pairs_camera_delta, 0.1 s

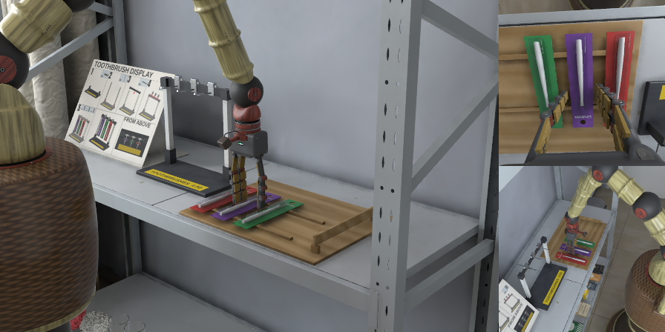R 3 80 1847, 3 94 33, -72 -20 66, 62. Base. Camera 707, -2 -95 -32

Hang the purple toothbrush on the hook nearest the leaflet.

position x=+0 y=+3 z=+1 | base forward=+0 left=+0 turn_left=+0.0
